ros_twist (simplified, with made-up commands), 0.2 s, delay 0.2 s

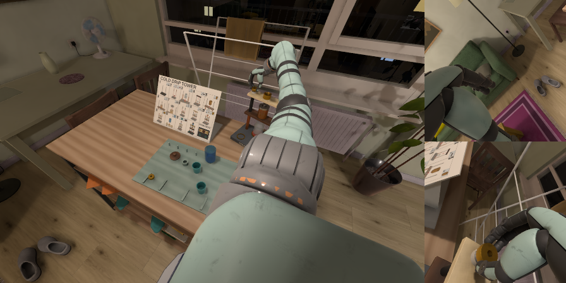R 193 -838 285, 0 0 -100, 87 -49 0, 21, tips 13 21 104, 20 55 105, 5 56 105. L 461 317 527, 0 0 -100, -100 0 0, 81, tips 13 10 103, 18 -89 104, 3 -90 105. Base. Head -63 46. Camera 30 -74 698, 31 -62 -72, -89 -46 0

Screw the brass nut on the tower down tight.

right_twist: {linear: {x: 0.002, y: -0.001, z: -0.002}, angular: {x: 0.01, y: 0.01, z: -1.55}}
right_gripper: {position: 0.006}
right_thumb: {thumb_x: 0.000, thumb_y: 0.000, thumb_z: 0.000}
right_index: {index_x: 0.000, index_y: 0.000, index_z: 0.000}
right_middle: {middle_x: 0.000, middle_y: 0.000, middle_z: 0.000}
left_twist: {linear: {x: 0.000, y: 0.000, z: 0.000}, angular: {x: 0.00, y: 0.00, z: 0.00}}
left_gripper: {position: 0.081}
left_thumb: {thumb_x: 0.000, thumb_y: 0.000, thumb_z: 0.000}
left_index: {index_x: 0.000, index_y: 0.000, index_z: 0.000}
left_middle: {middle_x: 0.000, middle_y: 0.000, middle_z: 0.000}
cmd_vel: {linear: {x: 0.000, y: 0.000}, angular: {z: 0.00}}
head: {pan: 0.00, tilt: 0.00}
